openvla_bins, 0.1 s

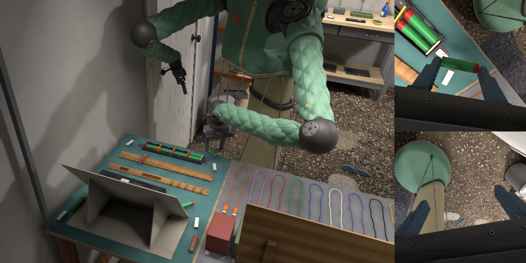R -94 -270 2002, 19 71 68, -36 -59 72, 110. L 81 77 1542, -5 82 56, 96 -12 27, 64. Base. Camera 1004, 6 -82 -57

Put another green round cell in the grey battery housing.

128 128 128 128 128 128 255 121 127 130 130 102 111 126 128 128 128
